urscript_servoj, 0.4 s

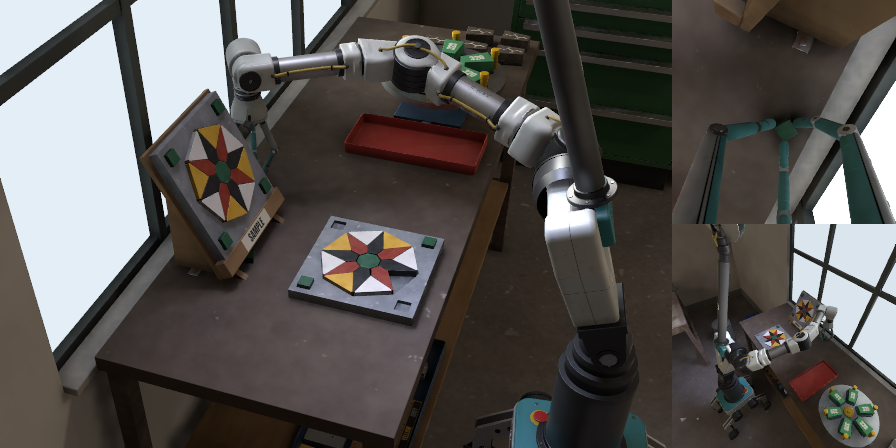R joints 127 29 -112 56 110 -89 39, 821 -318 817, -1 0 -100, 96 -27 0, 32, tips 0 -21 200, 20 12 200, -20 11 200. Torso joints 127. Base. Camera 278 1314 1974, 16 -77 -61, -98 -20 -1
servoj([2.2205, 0.5110, -1.9561, 0.9721, 1.9200, -1.5520, 0.6730])
rq_move(208)
set_thumb([0.000, -0.021, 0.200])
set_index([0.020, 0.012, 0.200])
set_middle([-0.020, 0.011, 0.200])
set_torso([0.127])
set_base([0.000, 0.000, 0.0000])

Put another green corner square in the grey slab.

rq_move(235)
set_thumb([0.000, -0.013, 0.197])
set_index([0.010, 0.006, 0.197])
set_middle([-0.011, 0.006, 0.197])
set_base([0.000, 0.000, -0.0002])
